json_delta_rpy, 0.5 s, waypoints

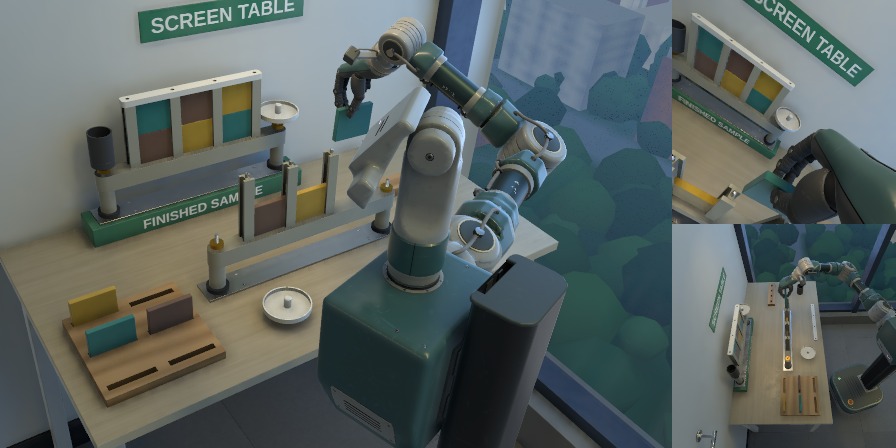R 512 -477 361, 6 6 -100, 95 -30 4, 7, tips 14 36 124, 23 57 125, 6 58 125, -10 43 56, -22 42 51. Base. Camera -298 678 1073, 47 -67 -58, -78 -62 7

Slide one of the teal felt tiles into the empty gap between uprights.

{"arm": {"position": {"x": -3.6, "y": 2.9, "z": -13.6}, "rotation": {"roll": 0.8, "pitch": 0.8, "yaw": -1.5}, "grip": 0.00, "thumb": {"thumb_x": 2.7, "thumb_y": 16.1, "thumb_z": -5.5}, "index": {"index_x": -1.5, "index_y": -9.1, "index_z": -3.2}, "middle": {"middle_x": -0.5, "middle_y": -6.2, "middle_z": -2.1}, "ring": {"ring_x": -0.2, "ring_y": -0.6, "ring_z": 0.6}, "little": {"little_x": 0.4, "little_y": 0.0, "little_z": 0.0}}, "base": {"forward": -0.2, "left": 0.2, "turn_left": 0.0}}
